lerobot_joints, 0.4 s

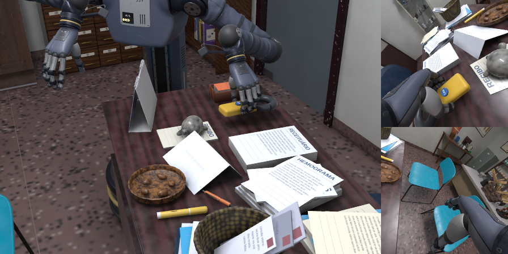R joints 107 12 -95 88 -109 80 -102, 588 34 973, 0 0 -100, 100 0 0, 96, tips 15 -12 123, 21 106 124, 4 106 125, -13 107 122, -28 104 102. L joints -28 46 39 140 33 -98 51, 334 467 820, 0 0 -100, -72 -69 0, 46, tips 16 -16 124, 21 -77 125, 4 -77 125, -13 -76 122, -27 -72 109. Torso joints 573. Camera 1595 838 1527, -79 -34 -51, -38 93 -4
{"right_j1.pos": 107.0, "right_j2.pos": 12.2, "right_j3.pos": -95.3, "right_j4.pos": 87.7, "right_j5.pos": -109.4, "right_j6.pos": 80.1, "right_j7.pos": -101.9, "right_grip.pos": 100, "right_thumb_x.pos": 14.9, "right_thumb_y.pos": -12.0, "right_thumb_z.pos": 123.1, "right_index_x.pos": 21.1, "right_index_y.pos": 105.6, "right_index_z.pos": 124.2, "right_middle_x.pos": 3.9, "right_middle_y.pos": 106.3, "right_middle_z.pos": 125.3, "right_ring_x.pos": -12.6, "right_ring_y.pos": 106.7, "right_ring_z.pos": 121.6, "right_little_x.pos": -28.2, "right_little_y.pos": 104.3, "right_little_z.pos": 102.2, "left_j1.pos": -28.5, "left_j2.pos": 46.3, "left_j3.pos": 38.9, "left_j4.pos": 139.6, "left_j5.pos": 32.5, "left_j6.pos": -97.6, "left_j7.pos": 51.2, "left_grip.pos": 48, "left_thumb_x.pos": 16.4, "left_thumb_y.pos": -16.0, "left_thumb_z.pos": 124.5, "left_index_x.pos": 20.6, "left_index_y.pos": -77.2, "left_index_z.pos": 125.5, "left_middle_x.pos": 4.2, "left_middle_y.pos": -76.5, "left_middle_z.pos": 125.4, "left_ring_x.pos": -13.0, "left_ring_y.pos": -75.8, "left_ring_z.pos": 121.7, "left_little_x.pos": -27.3, "left_little_y.pos": -71.7, "left_little_z.pos": 109.1, "t1.pos": 573.3}

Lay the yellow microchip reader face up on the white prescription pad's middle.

{"right_j1.pos": 107.0, "right_j2.pos": 12.2, "right_j3.pos": -95.3, "right_j4.pos": 87.8, "right_j5.pos": -109.5, "right_j6.pos": 80.1, "right_j7.pos": -101.8, "right_grip.pos": 100, "right_thumb_x.pos": 14.9, "right_thumb_y.pos": -12.0, "right_thumb_z.pos": 123.1, "right_index_x.pos": 21.1, "right_index_y.pos": 105.6, "right_index_z.pos": 124.3, "right_middle_x.pos": 3.9, "right_middle_y.pos": 106.3, "right_middle_z.pos": 125.3, "right_ring_x.pos": -12.6, "right_ring_y.pos": 106.7, "right_ring_z.pos": 121.6, "right_little_x.pos": -28.2, "right_little_y.pos": 104.3, "right_little_z.pos": 102.2, "left_j1.pos": -18.2, "left_j2.pos": 58.7, "left_j3.pos": 35.6, "left_j4.pos": 125.2, "left_j5.pos": 41.5, "left_j6.pos": -94.2, "left_j7.pos": 48.1, "left_grip.pos": 32, "left_thumb_x.pos": 15.3, "left_thumb_y.pos": -49.0, "left_thumb_z.pos": 115.2, "left_index_x.pos": 20.1, "left_index_y.pos": -57.9, "left_index_z.pos": 121.5, "left_middle_x.pos": 3.9, "left_middle_y.pos": -64.4, "left_middle_z.pos": 122.3, "left_ring_x.pos": -12.0, "left_ring_y.pos": -70.8, "left_ring_z.pos": 120.7, "left_little_x.pos": -27.4, "left_little_y.pos": -71.8, "left_little_z.pos": 109.1, "t1.pos": 573.5}
